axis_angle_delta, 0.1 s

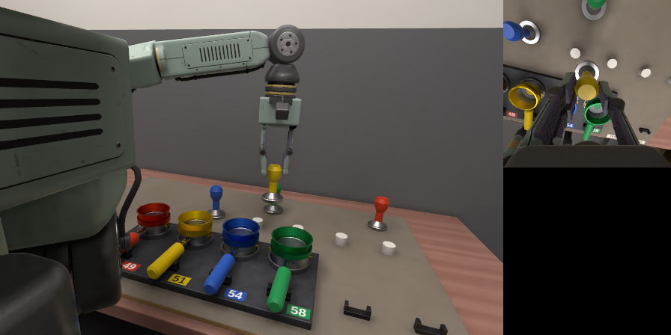R 652 -108 179, 1 0 -100, 27 -96 1, 32. Base. Camera 78 -225 336, 92 27 -27, 30 -95 6

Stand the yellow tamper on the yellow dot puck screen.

position: -3.6 4.1 0.0; rotation: 0.13 0.99 0.07 0.6; gripper: 2.5
base: 0.0 0.0 0.0
